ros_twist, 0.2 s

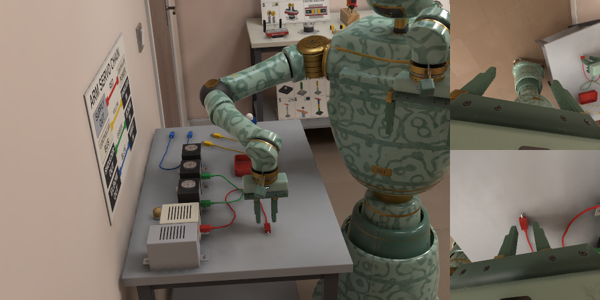R 472 -201 44, 0 0 -100, 57 -82 0, 30. L 437 146 348, 0 0 -100, 0 -100 0, 110. Base. Camera 1422 345 829, -73 -50 -47, -54 84 -6

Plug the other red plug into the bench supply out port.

right_twist: {linear: {x: -0.005, y: 0.000, z: -0.018}, angular: {x: 0.00, y: 0.00, z: 0.00}}
right_gripper: {position: 0.030}
left_twist: {linear: {x: 0.000, y: 0.000, z: 0.000}, angular: {x: 0.00, y: 0.00, z: 0.00}}
left_gripper: {position: 0.110}
cmd_vel: {linear: {x: 0.000, y: 0.000}, angular: {z: 0.00}}
